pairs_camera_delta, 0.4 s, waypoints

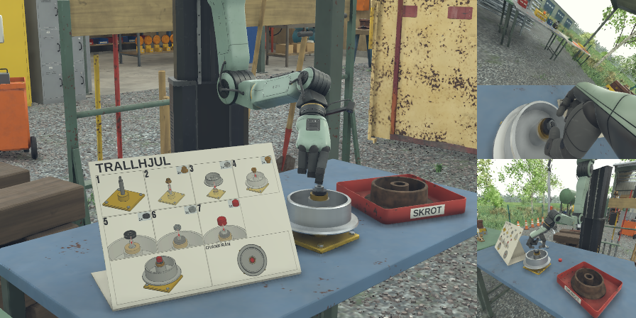R 195 58 1626, -1 97 23, -12 22 -97, 14, tips 22 33 128, 23 79 130, 8 52 89, -13 48 79. Base. Camera 614, 0 -97 -25

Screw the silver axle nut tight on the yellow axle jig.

position x=+0 y=+21 z=+6 rotation rx=-0.4 ry=-1.8 rz=-0.7 grip=-1 thumb thumb_x=-1 thumb_y=+0 thumb_z=+0 index index_x=+0 index_y=+0 index_z=+1 middle middle_x=+0 middle_y=+0 middle_z=+1 ring ring_x=+0 ring_y=+0 ring_z=+0 | base forward=+0 left=+0 turn_left=+0.0
